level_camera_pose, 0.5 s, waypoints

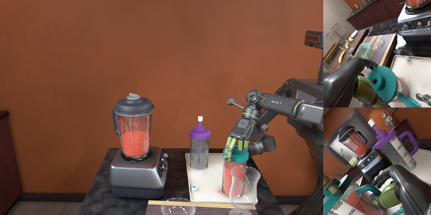R 297 576 1012, -52 17 -83, -85 -1 53, 21, tips 15 29 124, 24 64 125, 6 65 126, -10 40 66, -21 39 59. L 283 496 927, 0 100 1, 70 -1 72, 96, tips 15 13 123, 23 -106 124, 6 -106 126, -10 -40 66, -21 -39 60. Base. Camera 1604, 0 31 95, 100 1 0
R574644503448517417415499553021t500500500i500500500m500500500r500500500l500500500 L571624482500600501570499572096t500500500i500500500m500500500r500500500l500500500 B500500500

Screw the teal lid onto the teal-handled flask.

R574644504448517417415499553020t500501500i500500499m500501499l500500501 L571625482500600500570499572095t500498501i500504501m500502500r500501499
